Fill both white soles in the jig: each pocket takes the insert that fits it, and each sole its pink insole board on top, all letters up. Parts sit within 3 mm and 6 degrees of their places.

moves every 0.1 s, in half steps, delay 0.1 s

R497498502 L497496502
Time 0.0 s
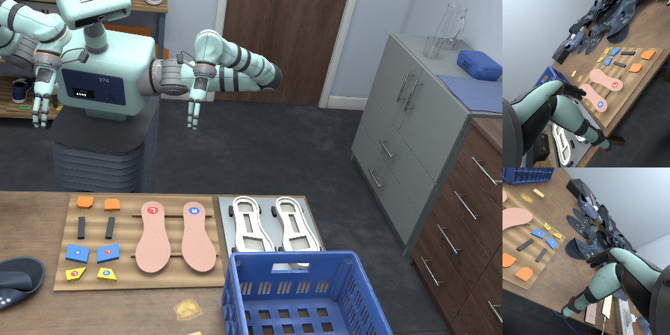C535 R400674523500600500497500400080t513490603i518589604m503590605e328622568 L488681555500600500503500600081t513510603i518411604m503410605e541671619

R498490504 L498490504
R499478506e501488502 L499480506e501482504
R498464507497500500500e501472504 L498466507497500500500e500462510
R498452507e502458509 L496452508e500444516
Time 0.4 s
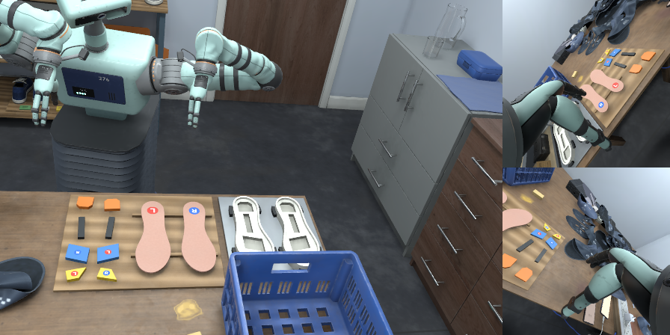C535 R400671523500600500497500400080t513490603i518589604m503590605e328620568 L488678555500600500503500600081t513510603i518411604m503410605e541670619

R498446507e505456509 L498446507e499438511
R498444504e506456511 L498444504e498440507
R497454500e505460509 L498452501e499444508
R497462500e505462506 L498460501e500450510
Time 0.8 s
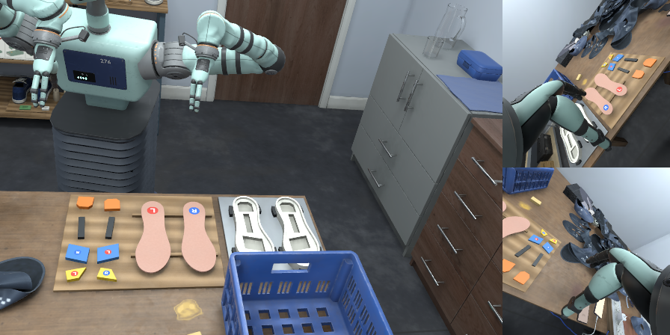C535 R400659524500600499497499400080t513490603i518589604m503590605e329610572 L488666556500600499503501600081t513510603i518411604m503410605e541657622

R498460501e505460509 L498460501e500448510
R498460501e505460509 L497458502e499446508
R497460502e503462508 L497456502e499448508
R497460502e503462508 L498458501e499448508
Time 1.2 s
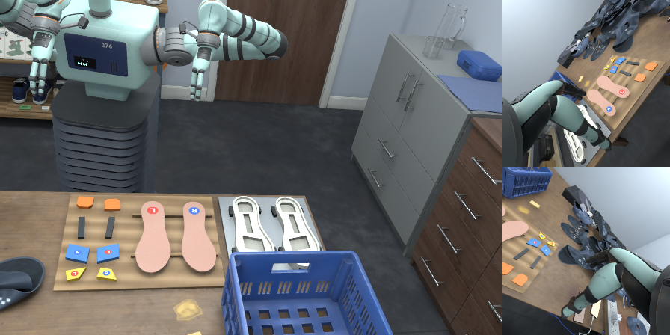C535 R400651524500600499497499400080t513490603i518589604m503590605e330601574 L488658556500600499503501600081t513510603i518411604m503410605e541646624

R497460500e506462508 L498458501e499446508
R497462500e506462508 L497460500e499448508
R497462500e505464506 L497460500e498450507
R497464500e505466503 L498460501e499450506
